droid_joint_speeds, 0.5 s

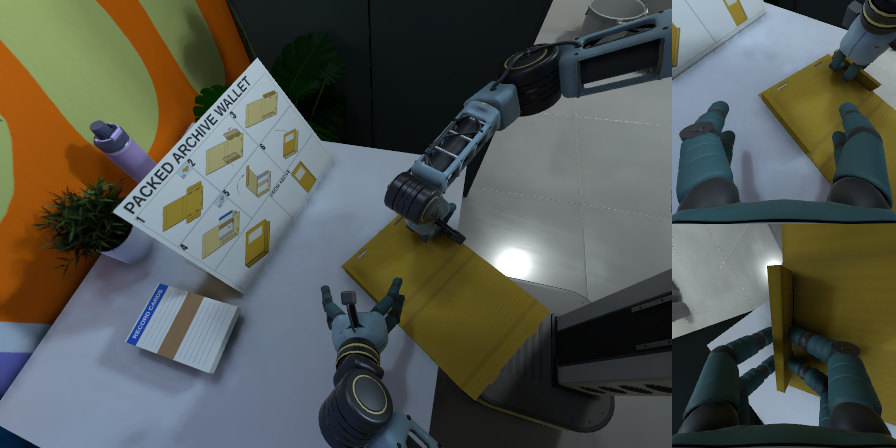R joints 61 11 -81 77 64 -113 7, 415 -81 22, -23 -38 -90, 48 76 -45, 6, tips 19 -12 129, 19 10 127, -19 10 128, -19 -12 129. L joints 27 44 -30 94 92 -67 40, 517 145 93, 19 -76 -63, -94 -33 11, 112, tips 18 66 132, 19 -66 131, -19 -66 131, -19 66 131. Torso joints 646. Base. Camera 451 286 644, 25 -43 -87, -95 -29 -13

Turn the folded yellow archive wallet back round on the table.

[0.05, 0.16, -0.12, 0.24, 0.42, 0.19, 0.80, 1.00, 0.000, 0.000, 0.000, 0.000, 0.002, 0.002, 0.000, 0.003, 0.004, 0.000, 0.000, 0.000, 0.08, 0.16, -0.09, 0.18, -0.42, 0.10, 0.92, 0.00, 0.000, 0.000, 0.000, 0.000, 0.000, 0.000, 0.000, 0.000, 0.000, 0.000, 0.000, 0.000, 0.001, 0.000, 0.000, 0.000]
